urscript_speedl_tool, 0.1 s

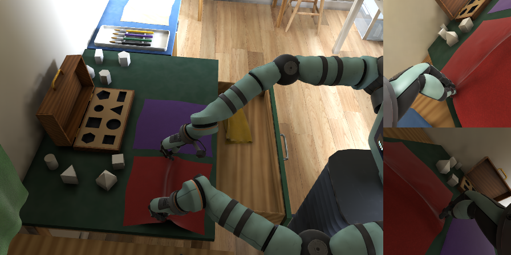R -26 888 621, -1 100 0, -100 -1 9, 0, tips 11 54 98, 17 32 101, 3 46 105. L -46 887 413, -1 100 0, 100 1 -9, 0, tips 14 -29 104, 18 -39 104, 4 -32 102. Base. Camera 1728, 4 76 65, 100 -5 0

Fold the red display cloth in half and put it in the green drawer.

speedl(in_tool([0.002, -0.003, -0.029, 0.00, 0.00, 0.00]), a=5) # right
rq_move(255) # right
set_thumb([0.000, -0.010, -0.010]) # right
set_index([0.000, 0.010, 0.000]) # right
set_middle([-0.010, 0.000, 0.000]) # right
speedl(in_tool([0.001, 0.001, -0.027, 0.00, 0.00, 0.00]), a=5) # left
rq_move(255) # left
set_thumb([0.000, 0.000, 0.000]) # left
set_index([0.000, 0.000, 0.000]) # left
set_middle([0.000, 0.000, 0.000]) # left
set_base([0.000, 0.000, 0.00])
